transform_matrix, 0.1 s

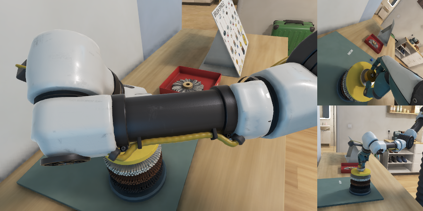R 520 -401 954, 1 -1 -100, -60 -80 0, 20, tips 16 22 107, 17 70 108, 6 45 62, -10 43 56, -22 42 50. Base. Camera 513 -91 1250, -15 -77 -62, -97 24 -6
matrix: 0.800 -0.600 0.007 0.520 -0.599 -0.800 -0.005 -0.401 0.009 0.000 -1.000 0.954; gripper: 0.020; thumb: 0.016 0.022 0.107; index: 0.017 0.070 0.108; middle: 0.006 0.045 0.062; ring: -0.010 0.043 0.056; little: -0.022 0.042 0.050
base: 0.000 0.000 0.000

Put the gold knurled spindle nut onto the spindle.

matrix: 0.801 -0.598 0.003 0.519 -0.598 -0.801 -0.001 -0.401 0.003 -0.001 -1.000 0.952; gripper: 0.005; thumb: 0.016 0.028 0.105; index: 0.018 0.062 0.105; middle: 0.006 0.044 0.063; little: -0.021 0.041 0.051
